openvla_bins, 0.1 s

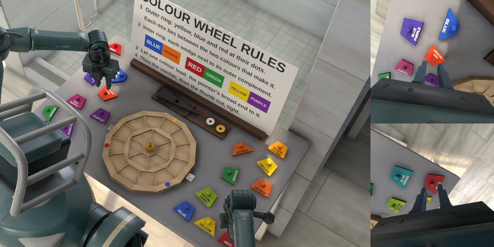R 136 317 1415, -4 56 83, 11 82 -56, 27. L -281 -135 1680, -5 55 83, 96 24 -11, 27. Base. Camera 1401, 4 -55 -83

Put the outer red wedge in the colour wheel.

128 128 128 128 128 128 62 128 129 129 128 128 128 64 128 128 128
